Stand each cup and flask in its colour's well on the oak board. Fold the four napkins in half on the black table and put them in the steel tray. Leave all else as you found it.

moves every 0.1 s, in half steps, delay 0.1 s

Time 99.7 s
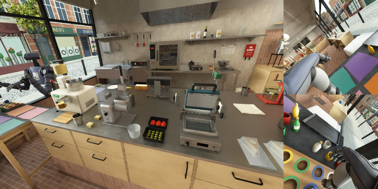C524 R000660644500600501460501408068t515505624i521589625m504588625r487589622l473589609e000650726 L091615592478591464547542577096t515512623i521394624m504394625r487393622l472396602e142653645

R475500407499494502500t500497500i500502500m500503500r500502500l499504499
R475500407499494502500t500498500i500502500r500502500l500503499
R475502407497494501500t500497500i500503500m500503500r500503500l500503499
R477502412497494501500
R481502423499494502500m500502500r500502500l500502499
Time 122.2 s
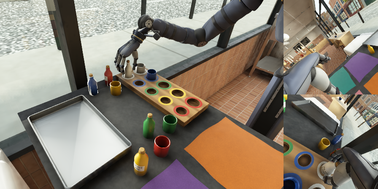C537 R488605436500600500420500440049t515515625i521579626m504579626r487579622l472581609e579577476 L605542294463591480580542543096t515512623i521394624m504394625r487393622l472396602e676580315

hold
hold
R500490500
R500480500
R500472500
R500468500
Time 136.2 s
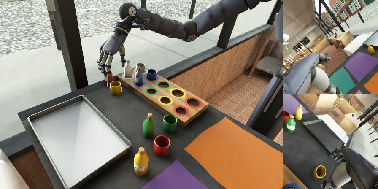C537 R476593410500600500442500419080t515499625i521594625m504594625r487595621l473592608e559566459 L605542294463591480580542543096t515512623i521394624m504394625r487393622l472396602e676580315

R502542500
R502532500
R500522500
R500512500
hold
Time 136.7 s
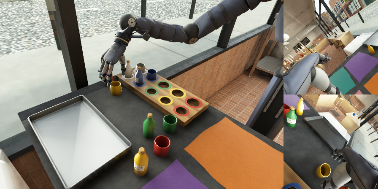C537 R476601410500600500442500419080t515499625i521594625m504594625r487595621l473592608e560568459 L605542294463591480580542543096t515512623i521394624m504394625r487393622l472396602e676580315

hold
hold
R500510500
R500520500
R500526502500502500500
R500526502
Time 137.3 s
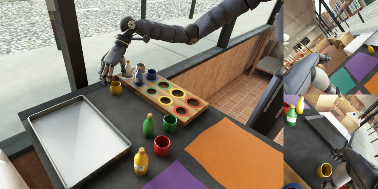C537 R476604410500600500442500419080t515499625i521594625m504594625r487595621l473592608e561569458 L605542294463591480580542543096t515512623i521394624m504394625r487393622l472396602e676580315

R500526500
R500526500
R500524500
R498520500
hold
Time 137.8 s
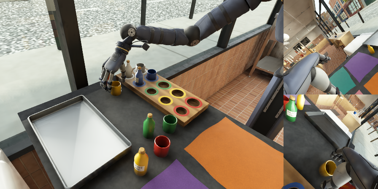C537 R476611410500600500441500419080t515499625i521594625m504594625r487595621l473592608e562570457 L605542294463591480580542543096t515512623i521394624m504394625r487393622l472396602e676580315

R500502500
hold
Rt500507500i500492500m500492500r500491500l499494501
R502500500500500498500t500511500i500488500m500488500r500487500l499494501
Rt500510500i500489500m500488500r500488500l499496500
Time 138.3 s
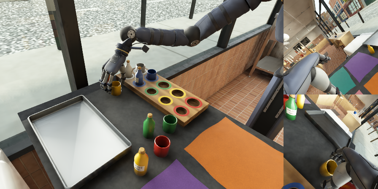C537 R476612410500600500441500419067t515505625i521587626m504587625r487587621l473585610e562570457 L605542294463591480580542543096t515512623i521394624m504394625r487393622l472396602e676580315

Rt500509500i500496500m500495500r500495500l499501499
Rt500503500i500496500m500496500r500497500l499503498
Rt500503500l499503498
Rt500501500i500499500m500499500l499499498
Rt500506499i500497499m500498499
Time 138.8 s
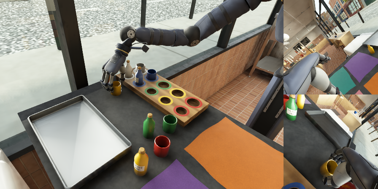C537 R476612410500600500441500419052t515513625i521580626m504580625r487580621l473583611e562570457 L605542294463591480580542543096t515512623i521394624m504394625r487393622l472396602e676580315

Rt500500499i500499500m500499500r500497500l499501498
Rt500504500i500497500m500498500l500498499
Rt500501500m500498500
Rt500504500m500499500
Rt501508500i500497500m500499500r500496500l500496500
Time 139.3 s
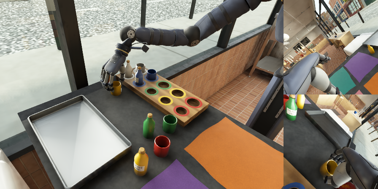C537 R476612410500600500441500419045t515517624i521577625m504578625r487577621l473579609e562570457 L605542294463591480580542543096t515512623i521394624m504394625r487393622l472396602e676580315

Rt501511499i500495500m500498500
Ri500495499
Rt500510498i500492499m500495499r500496500l500496500
Ri500491499
hold
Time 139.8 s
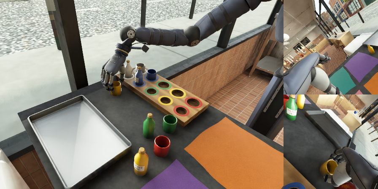C537 R476612410500600500441500419042t515520624i521576625m504577625r487571621l473573609e562570457 L605542294463591480580542543096t515512623i521394624m504394625r487393622l472396602e676580315

Rt500510498
R500494500
R500486500
R498476500
R500468500
R500456500e496496500
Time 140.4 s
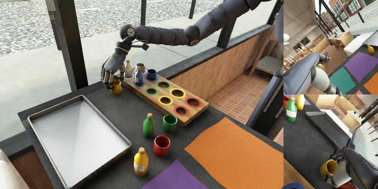C537 R476608410500600500441500419042t515519624i521576626m504577625r487571621l473573609e561569458 L605542294463591480580542543096t515512623i521394624m504394625r487393622l472396602e676580315

R500442500e492492500
R502432500e488484503
R500426500
R506426500
R518430499
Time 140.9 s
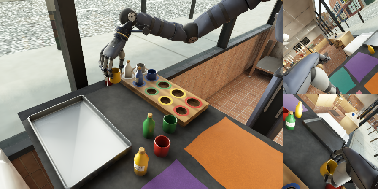C537 R476591410500600500441500419042t515519624i521576626m504577625r487571621l473573609e558565459 L605542294463591480580542543096t515512623i521394624m504394625r487393622l472396602e676580315

R542448496500502500500
R570474492
R590494491500502500500
R598502490500504500500
R600506490
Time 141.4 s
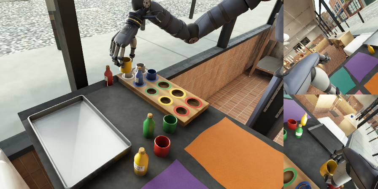C537 R493582408499600500439500420042t515519624i521576626m504577625r487571621l473573609e567572466 L605542294463591480580542543096t515512623i521394624m504394625r487393622l472396602e676580315

R598506490500502498500t502511499i499493499
R598506488500502498500
R598504488500504498500e555534511
R598504490t500510498i500494499e554532507
R598506490502502498500t500508498i500495499m501498499
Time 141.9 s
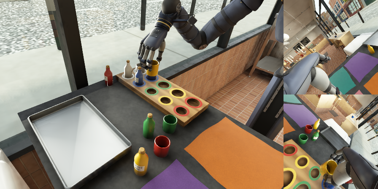C537 R520583406499600500437499423042t516519625i521576626m504576625r487571621l473573609e582581470 L605542294463591480580542543096t515512623i521394624m504394625r487393622l472396602e676580315

R592506491t500506499i500496499m501498500
R582508491500502498500
R566516492t500510498i499493499m500497499
R544530496500502500500t500511498
R526540497t500512498m500496499
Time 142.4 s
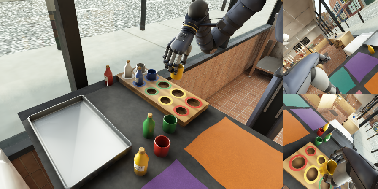C537 R542586404499600500435500424042t516519624i521576625m504577625r487571621l473573609e596586474 L605542294463591480580542543096t515512623i521394624m504394625r487393622l472396602e676580315

R512544497i500492499
R502546500
R500546500
R500540500
R500528502
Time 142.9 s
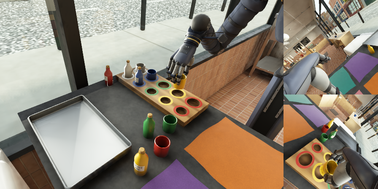C537 R544599403500600500435500424042t515519624i521576625m504577625r487571621l473573609e605587476 L605542294463591480580542543096t515512623i521394624m504394625r487393622l472396602e676580315

R500516500500500500500
hold
hold
hold
hold
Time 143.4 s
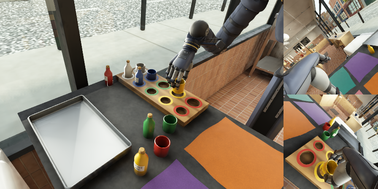C537 R544602403500600500435500424042t515519624i521576625m504576625r487571621l473573609e606588477 L605542294463591480580542543096t515512623i521394624m504394625r487393622l472396602e676580315

R502504502
R502508504
R502510504
R502512502
R500514502
R500514500
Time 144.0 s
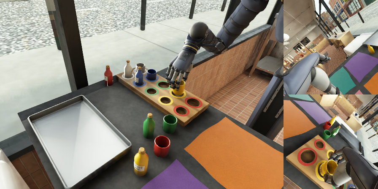C537 R544604404500600500435500424042t515519624i521576625m504576625r487571621l473573609e608588478 L605542294463591480580542543096t515512623i521394624m504394625r487393622l472396602e676580315

R500514500
R500514500
R500514500
R500512500
hold
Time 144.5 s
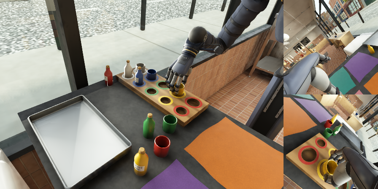C537 R544608404500600500435500424042t515519624i521576625m504576625r487571621l473573609e610588478 L605542294463591480580542543096t515512623i521394624m504394625r487393622l472396602e676580315

R502502500
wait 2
Rt500508499i500494500m500497500
Rt500503500i500498500m500499500
Rt500499500i500501500m500501500r500501500l500501500
Rt500498500i500502500m500502500r500503500l500503500
Rt500497500i500503500m500503500r500504500l500504500
Rt500496500i500504500m500504500r500505500l500505500
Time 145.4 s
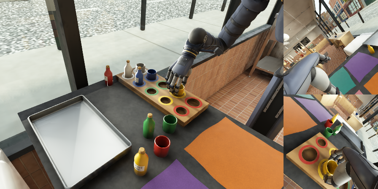C537 R544609404500600500435500424047t515517624i521578626m504579625r487573621l473575609e610588478 L605542294463591480580542543096t515512623i521394624m504394625r487393622l472396602e676580315

Rt500492500i500506500m500506500r500511500l500511500
Rm500504500r500510500
hold
Rl500502500
hold
hold
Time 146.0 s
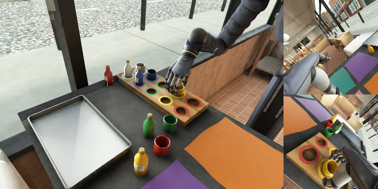C537 R544609404500600500435500424060t515509624i521584626m504584625r487585621l472587609e610588478 L605542294463591480580542543096t515512623i521394624m504394625r487393622l472396602e676580315

hold
R500490500e500502494
R500480500
R500472500
R500468500
R498460500
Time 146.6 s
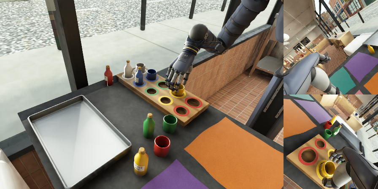C537 R545603404500600500435500424060t515509624i521584626m504584625r487585621l472587609e608588477 L605542294463591480580542543096t515512623i521394624m504394625r487393622l472396602e676580315

R498452500
R500442496
R498438492500498500500m500501500r500501500
R495452486500488500500
R493472480500478500500t500499500i500501500m500502500r500501500l500501500
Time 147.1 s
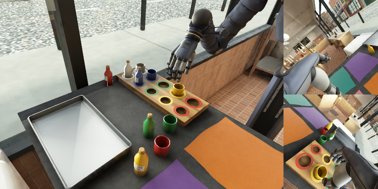C537 R544589402499600500438500421060t515509624i521584626m504585625r487585621l472587609e597586474 L605542294463591480580542543096t515512623i521394624m504394625r487393622l472396602e676580315

R491488476500472498500m500501500
R490494472500470498500t500498500i500502500m500501500r500502500l500502500
R488498471500468500500m500501500l500501500e465492484
R488500467500468500500t500498500i500502500m500502500l500501500
R488498467498468500500
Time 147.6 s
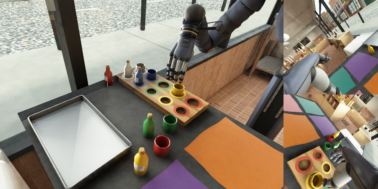C537 R541587395500600501463501407064t515507624i521586626m504587625r487587621l472589609e586583470 L605542294463591480580542543096t515512623i521394624m504394625r487393622l472396602e676580315

R490498469498468500500t500498500i500502500m500502500r500501500l500501500
R490500469500468500500
R488500469500468500500t500498500r500502500l500501500
R488500467498468500500
R488500467498468500500i500501500m500501500r500502500l500502499
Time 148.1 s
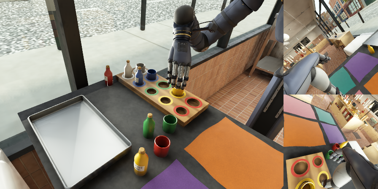C537 R538587385500600500494500400068t515505624i521588626m504588625r487589621l472590609e576579464 L605542294463591480580542543096t515512623i521394624m504394625r487393622l472396602e676580315

R490500469500468500500t500499500
R490498469500468500500t500498500i500502500m500502500r500502500
R488498467498468500500
R488500467498468500500t500498500i500502500m500502500l499504499
R490500469500470500500
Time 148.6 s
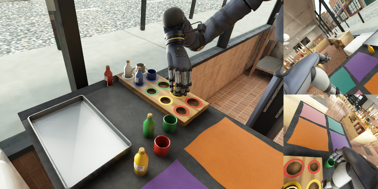C537 R535587376500600500525500403072t515503624i521590626m504591625r487591622l473590609e567575455 L605542294463591480580542543096t515512623i521394624m504394625r487393622l472396602e676580315

R490500469500470500500i500502500m500502500r500501500l500504498
R488500469500468500500t500499500
R488498467500468500500t500498500r500502500l500503499
R490498467500468500500
R490500469498468500500i500501500m500501500r500502500
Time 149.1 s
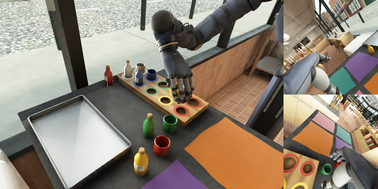C537 R532587367500600500553500415076t515501624i521592626m504592625r487593622l473593608e560569443 L605542294463591480580542543096t515512623i521394624m504394625r487393622l472396602e676580315

R490502471498468500500
R490502472500470500500t500499500i500502500m500502500l500501499
R493504478500474500500
R495508484500478500500
R495518486500486502500e489484489
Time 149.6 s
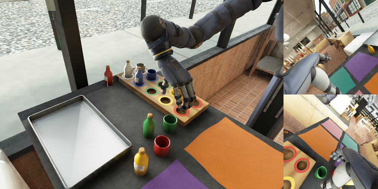C537 R530588361501600500574500433080t515500624i522594626m504594625r487594622l473592608e556563432 L605542294463591480580542543096t515512623i521394624m504394625r487393622l472396602e676580315

R495528488e494490496
R496536494500500500500
R500540496
R500532500
R500522500
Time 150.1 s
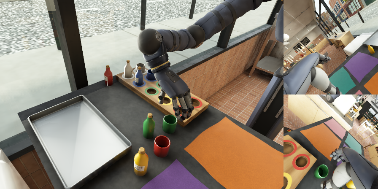C537 R529597359500600500575500434080t515500624i522594626m504594625r487594622l473592608e556563432 L605542294463591480580542543096t515512623i521394624m504394625r487393622l472396602e676580315

hold
hold
R500500502
hold
R500502500
R500508500
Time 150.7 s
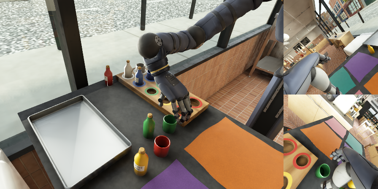C537 R529599359500600500575500434080t515500624i522594626m504594625r487594622l473592608e556563432 L605542294463591480580542543096t515512623i521394624m504394625r487393622l472396602e676580315

R500516500
R500522500
R500524500
R500526500
R500526500
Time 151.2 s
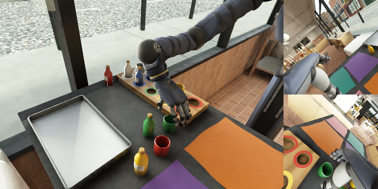C537 R529605359500600500575500434080t515500624i522594626m504594625r487594622l473592608e557564431 L605542294463591480580542543096t515512623i521394624m504394625r487393622l472396602e676580315

R502524500
R502524500
R500522500
R500518500
R500510500
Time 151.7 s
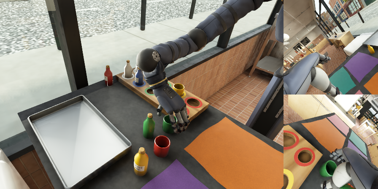C537 R529611359500600500575500434080t515500624i522594626m504594625r487594622l473592608e559566431 L605542294463591480580542543096t515512623i521394624m504394625r487393622l472396602e676580315

R500504500
hold
hold
Rt500505500i499497500m500496500r500496500l499495501
Rt500512500i499489500m500488500r500488500l499494501
Rt500512500m500488500r500488500l499496500
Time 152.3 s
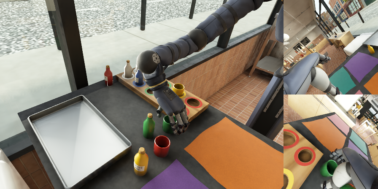C537 R529612359500600500575500434075t515502624i521592626m504592625r487592622l473587610e559566431 L605542294463591480580542543096t515512623i521394624m504394625r487393622l472396602e676580315

Rt500504500i500490500m500494500r500495500l499501499
Rt500504500i500497500m500495500r500496500l499503498
Rt500504500i500496500l499503498
Ri500499500m500499500l499499498
Ri500498500m500499500l499505498
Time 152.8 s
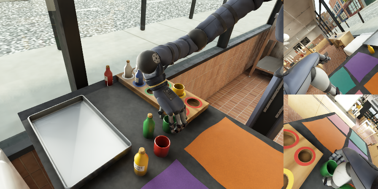C537 R529612359500600500575500434052t515513624i521580626m504580625r487580622l473583611e559566431 L605542294463591480580542543096t515512623i521394624m504394625r487393622l472396602e676580315

Rt500503500i500498500m500498500r500497500l499497498
Ri500497500m500497500l500500499
Rt500504500m500499500l500496500
Rt500499500l500498500
Rt500504499i500497499m500498499r500497500l500495500
Rt501509499i500494499m500497499
